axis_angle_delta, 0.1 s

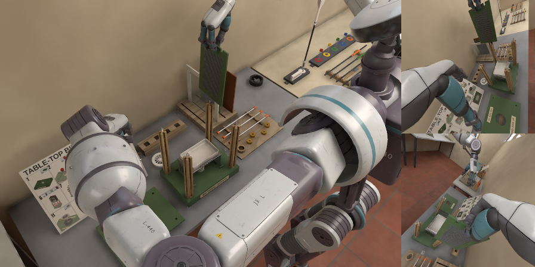R 556 49 532, 3 1 -100, 2 100 1, 0, tips 22 47 153, 30 67 155, 6 68 154. L 458 519 426, 0 -1 -100, -71 71 0, 119, tips 22 14 152, 30 -130 154, 6 -130 154. Base. Camera -192 769 1241, 50 -43 -75, -66 -75 0

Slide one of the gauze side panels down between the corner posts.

right position: -4.3 1.4 3.3; rotation: 0.82 -0.37 -0.45 0.5; thumb: 0.4 2.3 -0.8; index: -0.1 -1.6 -0.7; middle: 0.0 -0.8 -0.4
left position: 0.0 0.0 0.1; rotation: 0.58 -0.81 0.01 0.1
base: 0.0 0.0 0.0
